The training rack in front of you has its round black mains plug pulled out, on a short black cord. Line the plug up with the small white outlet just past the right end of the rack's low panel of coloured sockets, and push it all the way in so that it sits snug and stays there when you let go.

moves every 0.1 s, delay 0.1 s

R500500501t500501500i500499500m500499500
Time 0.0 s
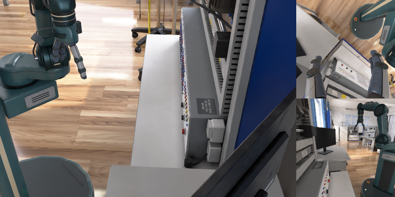C535 R453617457500600500433500574106t500437622i510562623m490562623e430584505

R507507503502497496500t500509500i500491500m500491500
R517519506506491490500t500512500i500488500m500488500
R527531509510488485500t500511500i500489500m500489500
R534539510512488481500t500509499i500490499m500490499
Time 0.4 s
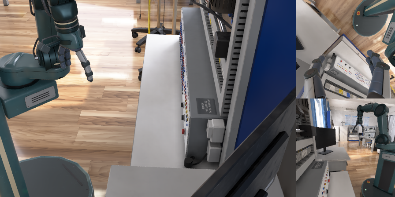C535 R458623459509599507427502568092t500446623i510553624m490553624e430584505

R537543511513489479500t500507499i500489499m500489499
R538545512513492478500t500506500i500489500m500489500
R537547511512496479500t500506500i500488500m500488500
R536547511512499480500t500507500i500488500m500488500
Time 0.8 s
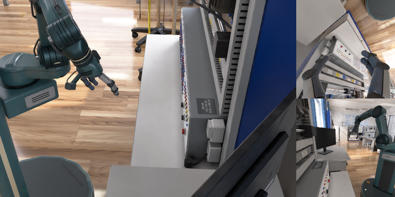C535 R475643464536589529420514558072t500454622i510541623m490541623e432585501

R536548512512502482500t500507500i500494500m500494500
R536549512512504484500t500508500i500495500m500495500
R535549511511507486500t500508500i500496500m500496500
R534549511510509488500t500508500i500497500m500497500
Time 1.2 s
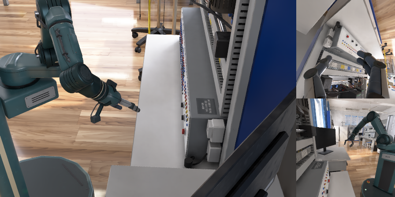C535 R492664469558570542427522564055t500463622i510532623m490532623e438592491

R534550512510511490500t500508499i500490499m500490499
R534550512509513492500t500503500i500499500m500499500
R533550512508514494500t500510498i500493499m500493499
R533551512508515497500t500500501i500503500m500503500
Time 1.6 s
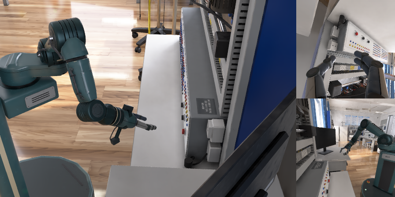C535 R508685474573554541442520579041t500470622i510526623m490526623e447606482

R533551512508516499500t500499500
R533551512507516501500
R532550512506516504500t500498500
R530548511506516505500
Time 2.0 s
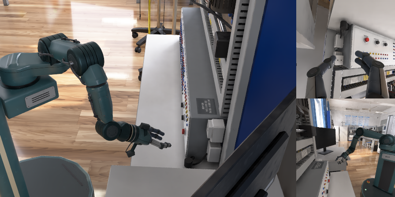C535 R522708479581550529461510592043t500471622i510528623m490528623e459625481

R526541509505513506500
R520532507503510506500
R513520505502507503500
R506508503501504501500
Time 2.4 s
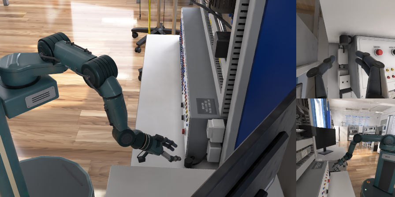C535 R533725482581555519477500597044t500470622i510528623m490529623e467640487

hold
hold
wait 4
R499498500
hold
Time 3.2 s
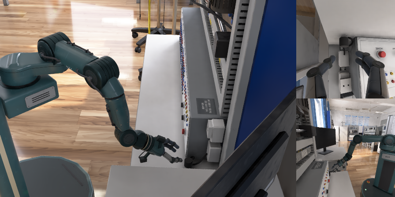C535 R534726482581556518479500598044t500470622i510528623m490529623e468642489

hold
R501500500
R508503501501504502500
R515506502503508504500
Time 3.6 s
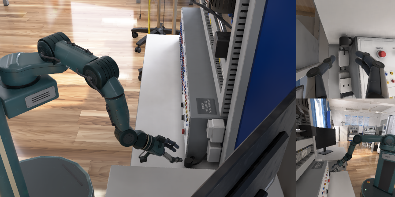C535 R534726482581556518479500598044t500470622i510528623m490529623e468642489

R518513503504510505500
R518519503505511505500
R514519502503508503500
R508516501501504501500
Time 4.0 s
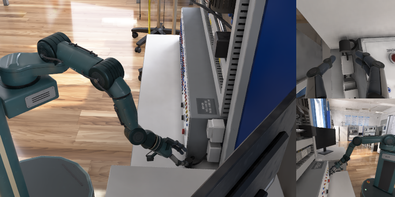C535 R541732483579561510493493599044t500470622i510529623m490529623e473647494

R504510501
R503506501
R503504502m500502501
hold
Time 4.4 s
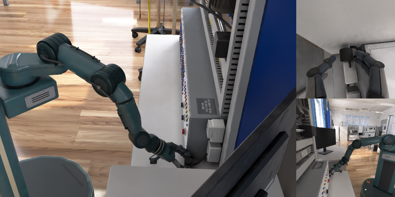C535 R544737483579561508496491600043t500470622i510529623m490527623e473654495

Rm500505501
hold
Rm500506501
Rm500507501
Rt500504500i500496500m500498500
Rt500505500i500495500m500496500
Rt500505500m500495500
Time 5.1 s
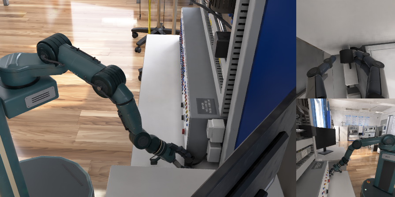C535 R544738483579561508496491600040t500472622i510527623m490525623e473654495

Rt500505500i500496500m500495500
Rt500505500i500496500m500495500
R499499500t500505500i500496500m500495500
Rt500505500i500496500m500498500
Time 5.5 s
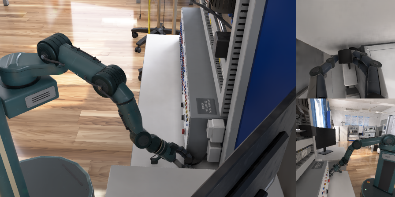C535 R545738484579561508496492600029t500477622i510522623m490519623e474654495

Rt500499500i500496501m500501500
Rt500499500i500496501
Rt500508498i500496499m500493498
Rt500523491i500485494m500482494
Rt500534481i500476488m500473488
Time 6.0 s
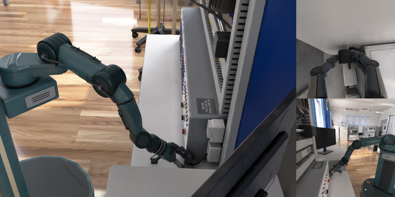C535 R544738484579561508496492600027t500477622i510519624m490519623e473654495

R499498500499499500500t500536478i500472486m500471486
R499493500496495498500t500535479
R499487500492490496500t500534480m500471486
R500483500487485494500
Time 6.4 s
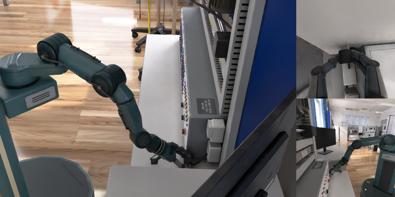C535 R544737484579561509493495600022t500481621i510519623m490518623e473653495

R500483500484480492500
R500482501481478490500
R500481500480478489500
R500481501479479489500
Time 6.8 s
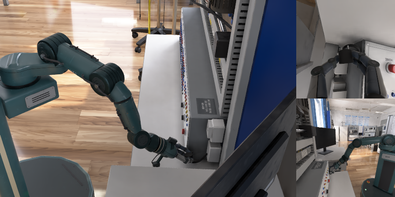C535 R545730484582555517467520592022t500481621i510519623m490518623e472651492

R500481502479479489500
R500481502478479489500
R500482501478480489500
R501482502478481489500e495499502
